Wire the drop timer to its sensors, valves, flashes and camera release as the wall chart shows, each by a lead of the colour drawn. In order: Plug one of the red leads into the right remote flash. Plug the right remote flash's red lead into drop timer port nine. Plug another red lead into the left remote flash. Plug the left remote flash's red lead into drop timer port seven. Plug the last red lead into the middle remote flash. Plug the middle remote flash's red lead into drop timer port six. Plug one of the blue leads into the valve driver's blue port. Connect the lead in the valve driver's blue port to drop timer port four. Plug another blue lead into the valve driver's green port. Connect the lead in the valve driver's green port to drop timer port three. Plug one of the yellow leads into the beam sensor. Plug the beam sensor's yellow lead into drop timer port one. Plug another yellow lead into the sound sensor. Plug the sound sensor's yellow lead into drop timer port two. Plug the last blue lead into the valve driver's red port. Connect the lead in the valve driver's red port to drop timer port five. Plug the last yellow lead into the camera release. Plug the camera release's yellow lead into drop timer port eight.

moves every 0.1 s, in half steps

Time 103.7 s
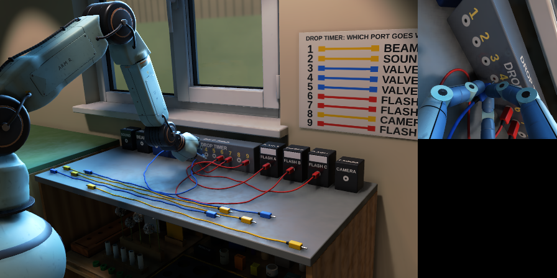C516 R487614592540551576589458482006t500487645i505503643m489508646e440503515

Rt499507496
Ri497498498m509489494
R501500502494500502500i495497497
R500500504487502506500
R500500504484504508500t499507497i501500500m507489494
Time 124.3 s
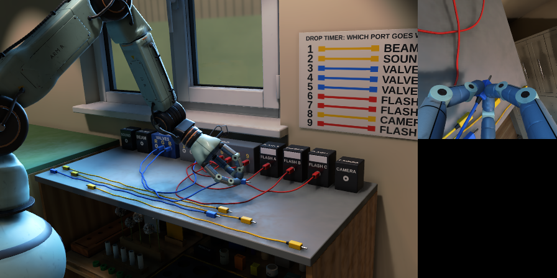C516 R514606513574562474500461408005t500487645i504502642m490508646e441489502

R449482573498462497500t500512494m514485489
R449486573500462496500m514484489
R449490573501462497500
R450492575502462499500
R452496576501462497500t500513493
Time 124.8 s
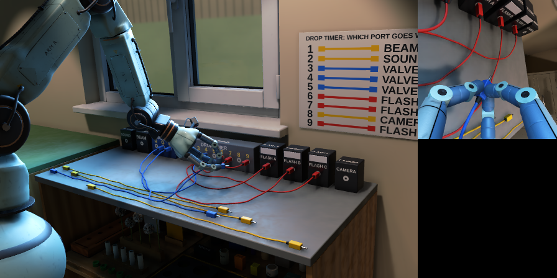C516 R501602534580560501531460414004t500486645i504502642m490507646e432485505

R453498575501462497500t500515492i495497497m516483487
R453500575501462497500t500516491i493496496m518481485
R456502576501462497500t500517490i492495495m519481484
R457504578502462499500
R458508579502460499500i493496495
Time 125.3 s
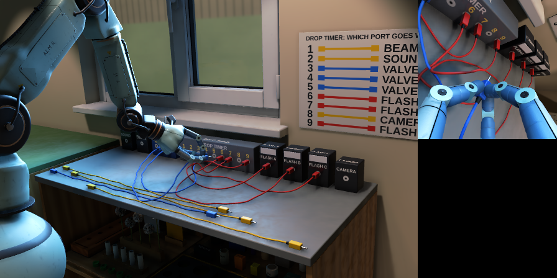C516 R489603556576558529558459430004t500487645i503502642m490507646e427485509

R458510579502460499500
R463512579502462499500
R465514579503462498500i494496496m519480483
R469520582503460498500
R474524581503460498500
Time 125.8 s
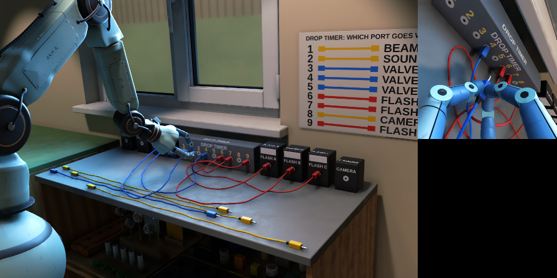C516 R479607579562556555579459454004t500487645i503502642m490507646e427490514

R483526577502464499500t499517490i495497497
R493530571502470499500
R504528554502480499500
R509524537503488501500
R510516522
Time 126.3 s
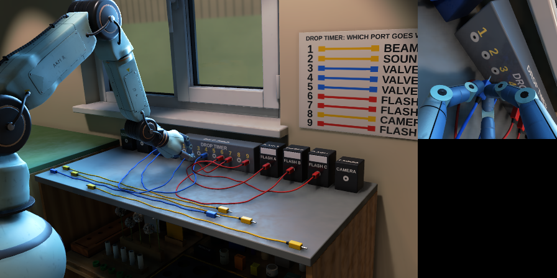C516 R478614594550555567586459470004t500487645i503502642m490507646e430500520

Rt499515492i499499500m516481486
R501502502500500500500t499512493i503501502m513483488
Rt499513493
Rt499514492
Rt499514492
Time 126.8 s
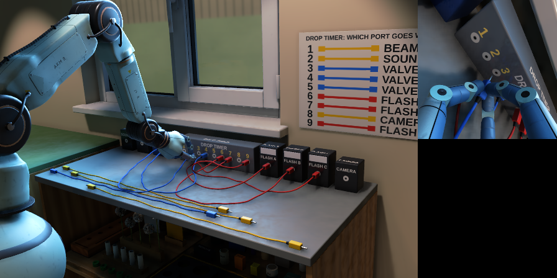C516 R479614595550555567586459470006t500487645i506503643m490507646e431501520

R501500502498506501500t499512494i502501501m510486491
R503498505495516503500t499509496i503502502m508489494
R504498507493520504500i497499498m509490494
R505498508493518504500i495498496m510489493
R503498505495512503500i496498497m509489494
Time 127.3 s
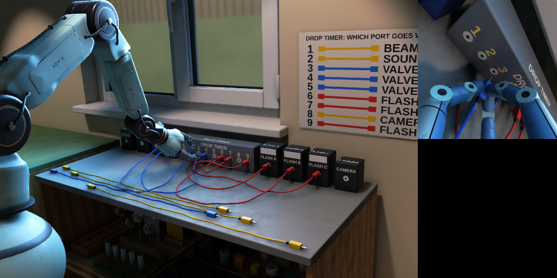C516 R480614596556559558583460461005t500486646i504502642m489508646e428501521

Ri502501501m508488494
R500500500t499510495i500500501m510487492
Rt499512493i497498498m512485490
Rt500509495i498499498m509489493
R501500502499500503500i500500499m509488493
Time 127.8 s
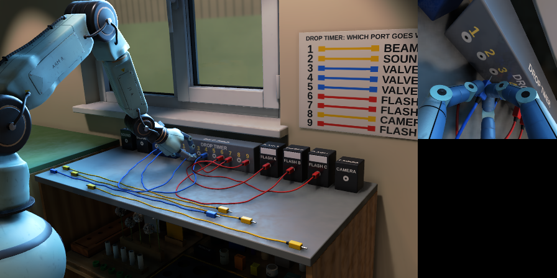C516 R480614596557560557582460460005t500487645i504502642m489508646e427501522

R502500503496502505500t499511495i498499499m511486492
R504498507496502505500t499513494i496498498m513485490
R504498509
R506500510t499513493
R508502512t499513493
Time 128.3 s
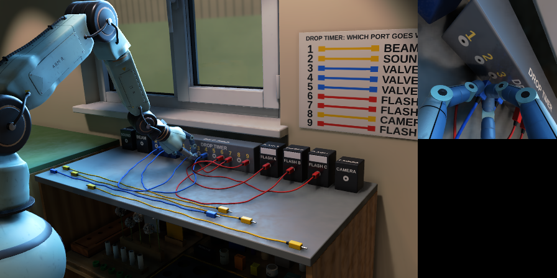C516 R481614598556562555583461460004t500487645i504502642m489507646e428501522

R509500511
R510502512i496497498m514484489
R511502514t499515491i494496496m516483486
R512502516t499517490i492495495m518482485
R512502516i492495495m520482484
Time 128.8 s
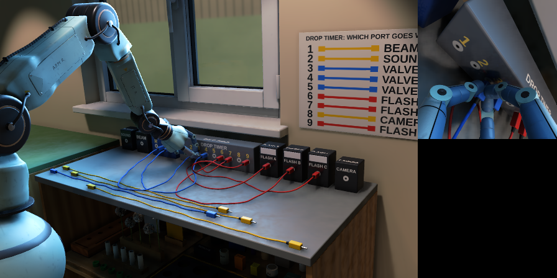C516 R483614600555563555583462460004t500487645i503502641m489506646e428503522

R512504516t499518490
R512504516t499517490
Rt500515492i489494492m522487485
hold
hold
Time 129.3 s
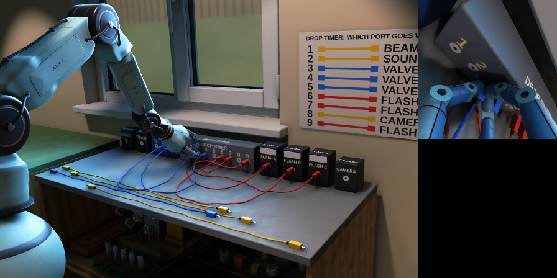C516 R484614601555563555583462460004t500487645i502502640m489507646e429503523

R505502504t500508496i495497496m512493493
R500502500t500499500i500500501m500499500
R500502500t500498500i502501500m498500500
R499500498t500496500i504502500m496501500
R490492492
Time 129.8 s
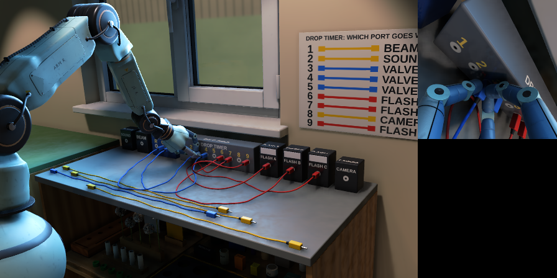C516 R483614601556562555583461460010t500483645i505503640m487509646e428503522

R481480486500498500500m497501500
R464468481500490500500t500501500m498500500
R451464479500482500500t500501500
R439466480500472500500t500499501i506504503m498501500
R433470481498466501500t500498501i508505505
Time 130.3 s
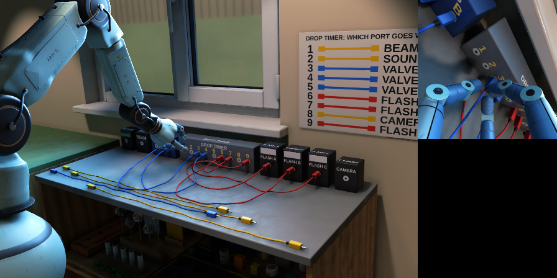C516 R470606596546562563588461474016t500482646i509505642m484509646e425493517

R428476484498462501500t500497501i508505505
R428482487498462501500i506503503
R427486490500462500500
R425490494501462502500i503501501
R426492495499462503500
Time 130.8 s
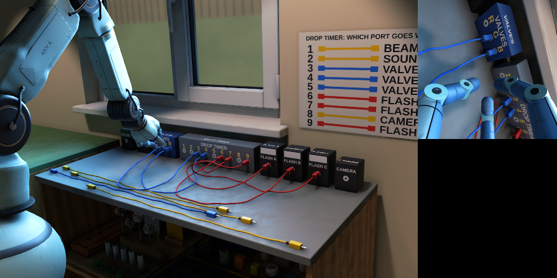C516 R450601594522563575592461505024t500480646i517509646m483510647e422485511

R424494497498462501500
R422496498500460500500
R422498498498460501500i500501500
R423500499498460501500
R423502502500460500500
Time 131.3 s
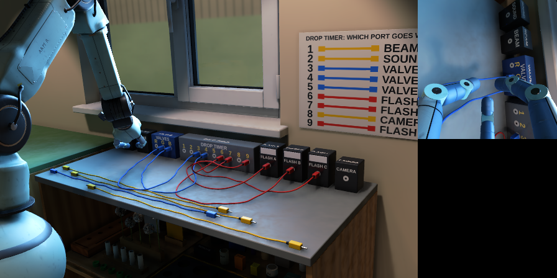C516 R428600594495564577584461537025t500480646i517510647m483510647e420482510

R424504504500462500500
R424506504498462501500
R424508504498462501500
R425508505501462502500
R425510505501462502500
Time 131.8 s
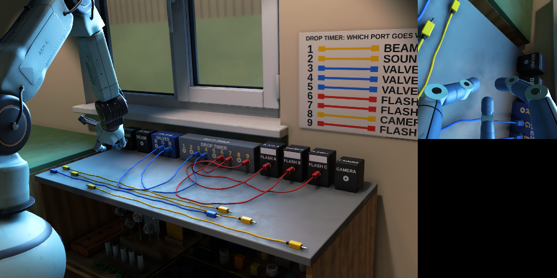C516 R407602595469564571567462564025t500480646i517510647m483510647e417484513

R423512506500462500500
R425514510500462500500
R428518510498462501500
R428522510498462501500
R428524513500462500500
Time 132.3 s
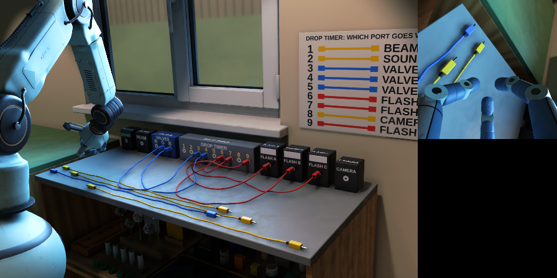C516 R386607597447564555540462583025t500480646i517510647m483510647e414490520

R433528514500468500500
R445528514500476500500
R461526513500486500500
R476522511500494500500
R489512505
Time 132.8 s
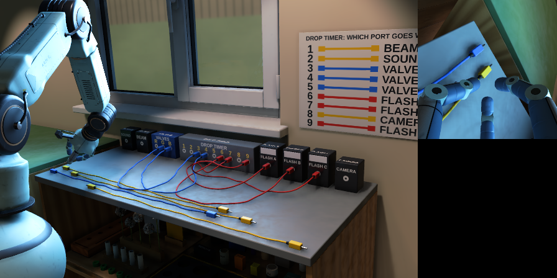C516 R375614601439565546527462589025t500480646i517510647m483510647e410499527

hold
R500500500
hold
R498500501
R490504506
R479510516
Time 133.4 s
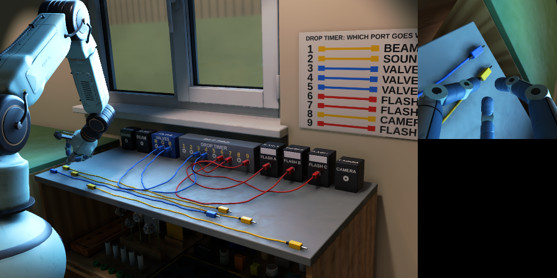C516 R373614602439565546527462589025t500480646i517510647m483510647e409499528

R469518522501498502500
R466528524
R472530520500498500500
R480528513
R490522506
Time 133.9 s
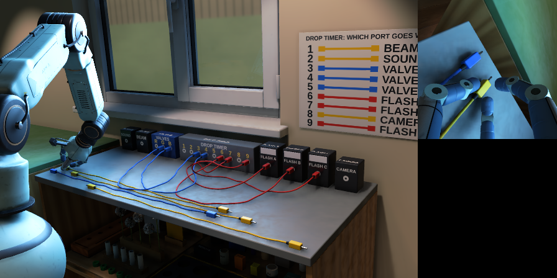C516 R366621607438564545525462589025t500480646i517510647m483510647e405507532

R495516503
hold
R498506501m499500500
Rt500504501i496497500m504497500
Rt500508501
Rt500503501i496497500
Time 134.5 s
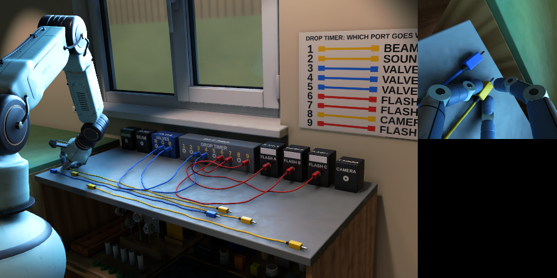C516 R366623607438564545525462589017t500486646i515509647m486509646e405509533

Rt500499500i495497500m499499500
hold
R500502500t500504499i496498498m504496498
Rt500511495i489494492m513492493
Rt500517491i482490486m521487487
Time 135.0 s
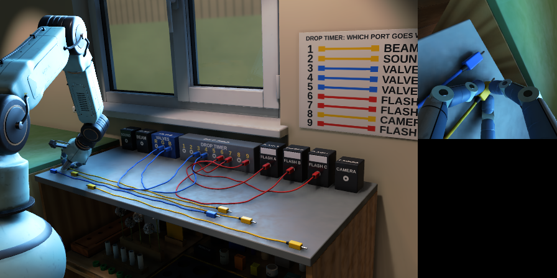C516 R366623607438564545525462589008t500488646i508504644m488509646e405509533

Rt500515492i486492490m518487488
Rt500511495i494496496m513488491
Rt500513494i493496496m515487490
Rt500515492i491495494m517485487
Rt500511494i495497497m513488491
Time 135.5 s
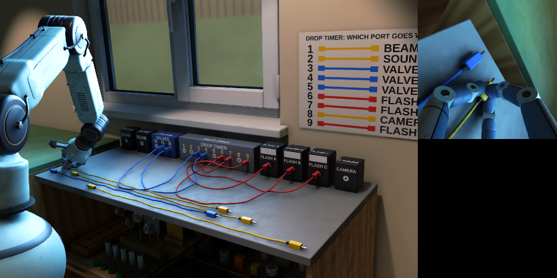C516 R366623607438564545525462589005t500489646i504503642m489509646e405509533

R500498500t500514492i492495495m516485488
R503486501t500512494i494496497m514486490
R506472501500502500500t500511494i495497498m513487491
R516458502501510502500i496498498
R523450506501520502500m513486491
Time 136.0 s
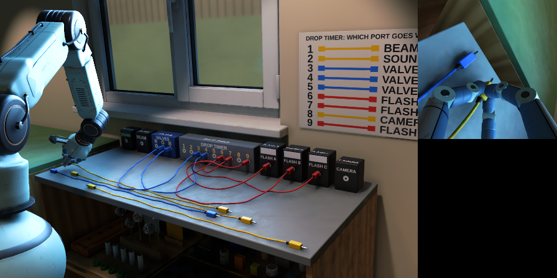C516 R367617607439564547529462588004t500489646i504502642m488509646e405504531

R530454509501528502500
R534464512503534501500
R535472513503536501500
R537476517501536502500i497499498m513486490
R540480517501536502500
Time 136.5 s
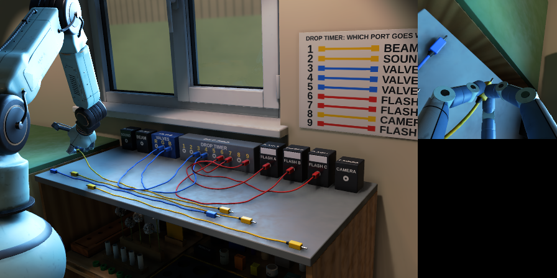C516 R377608611456562565554461575004t500489646i504502642m488509646e405495525

R542486518503538501500i496498498m513485490
R542490521503538501500t500514493i494497497m515484488
R542494521503536501500t500516491i492496495m518482486
R540494522503536501500i492495494m519482485
R542496521503538501500i492496495m518482486
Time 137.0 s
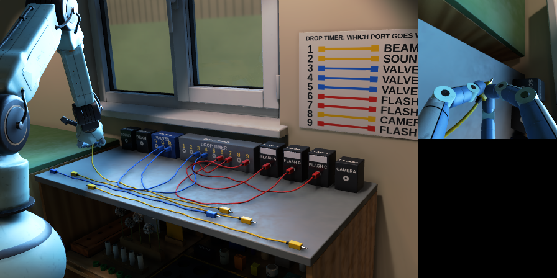C516 R389605617479560577576461551004t500489646i503502642m488509646e403493524

R541498523504538500500i493496496
R540502525503536498500
R540504525502538499500i494497496m517482486
R540506525503538501500
R541506526504538500500t499515492i495497497m516483487
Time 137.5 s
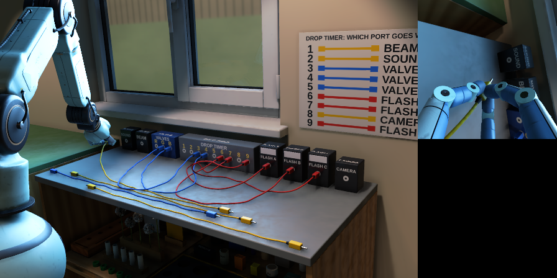C516 R402605623507558581589460521004t500489646i503502642m488508646e400495526

R539510527503538498500
R537512528503538498500
R537514528503538498500t499515491i496498497m516482487
R536514529503538498500
R534518531503538498500
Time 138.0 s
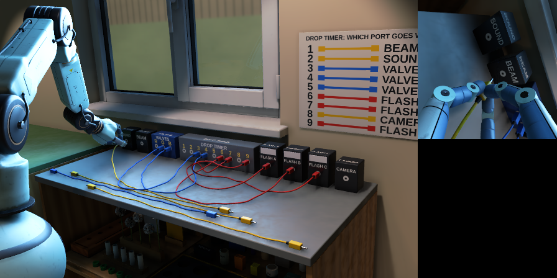C516 R413608630535556575591459489004t500489646i503502641m488508646e396504532

R532522532503532498500
R531524533501526497500t499517490m517481485
R525520527501516497500
R516518521502508499500
R509510511t499515491i498500499m515482487
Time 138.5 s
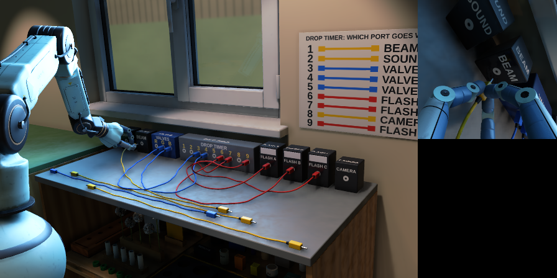C516 R421614637550555567586458470004t500489646i503502641m488508646e395515537

Rt499512493i502502502m512484490
Rt499513493m513484489
Rt499514492m513483489
Rt499514492i500499500
R501500502t499511494i503501501m510487492
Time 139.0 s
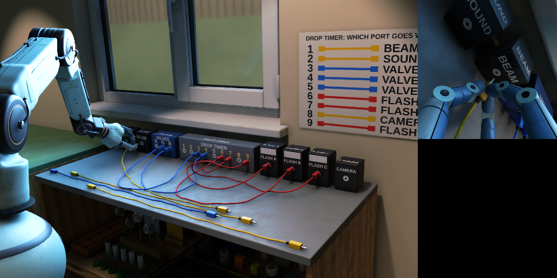C516 R421614638550554567586458470005t500488646i505503643m488508646e395516537

R503500505495502503500t499509495i505502502m509489493
R504498507492502505500i498499499m509490494
R505498508493502507500i496498498
R505498508494500506500
Rt499509496i501501500m508488494
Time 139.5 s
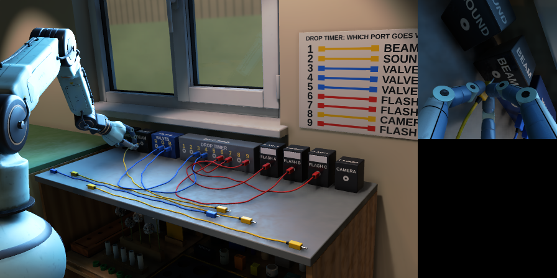C516 R422614639548560564587460471006t500488646i505503643m488509646e396516537

R499500503498500501500i500500499m509487493
Rt499511494i497498498m511486491
Rt499509495i498499498m509489493
Ri499499499
R503498501498502501500t499510495i501500500m509488493
